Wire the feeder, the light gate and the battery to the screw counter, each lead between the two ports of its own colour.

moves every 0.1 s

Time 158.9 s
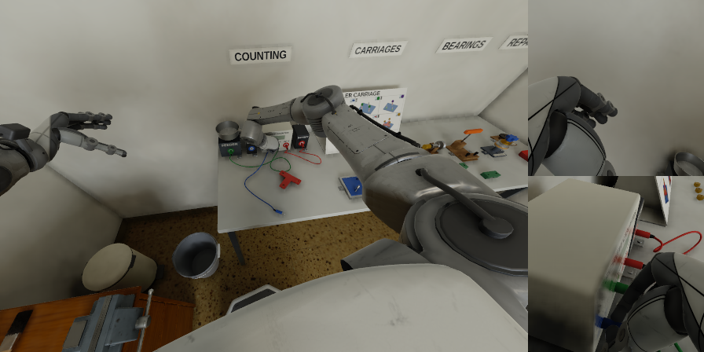C551 R504662426483590540598512514000t518540622i519560623m507549567r489546560e541566356 L402574343550563560560524424104t509510633i525388635m507387635r489387631e358596227

Rt503529485
Rt504530483i507473480
Rt503524488i505478486
Rt501508497i502492496
Rt500499500i500500501
Ri500501500
hold
Rt500500499i500501499
R501500499t500498500i500503500
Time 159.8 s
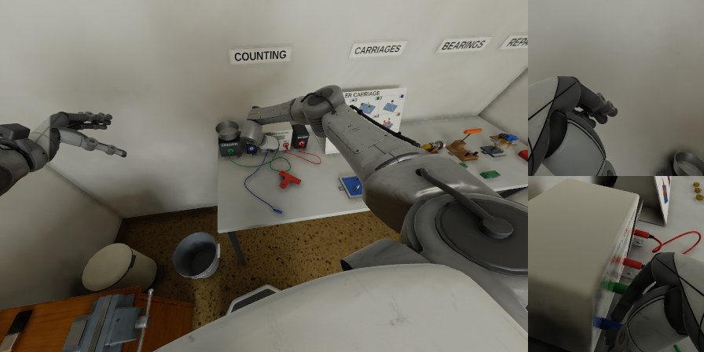C551 R504662426483590540598512514001t518538622i519562623m507549567r489546560e541566356 L402574343550563560560524424104t509510633i525388635m507387635r489387631e358596227

Rt499494500i499508500m500499504r500499503
Rt499493500i499509500m500498507r500498506
Ri499505501m500498508r500497507
Rt499498500m500499508r500498507
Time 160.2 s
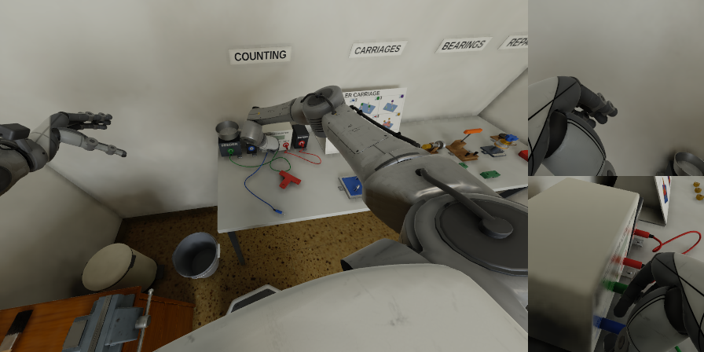C551 R504662426483590540598512514011t517531622i518570623m507547574r489544565e541566356 L402574343550563560560524424104t509510633i525388635m507387635r489387631e358596227

Rr500499505
Rt500501500m499501504
Rr500500502
hold
R501498498m500500501
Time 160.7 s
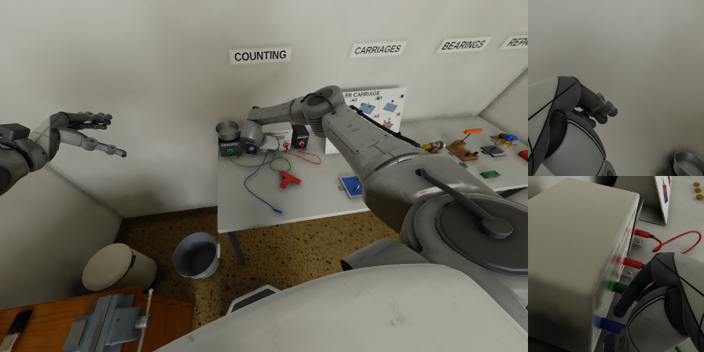C551 R504662426483590540598512514011t517531622i518570624m506547580r489543571e541566356 L402574343550563560560524424104t509510633i525388635m507387635r489387631e358596227

R501491496
R502484492
R502479487500502500500
R503480483499505500500
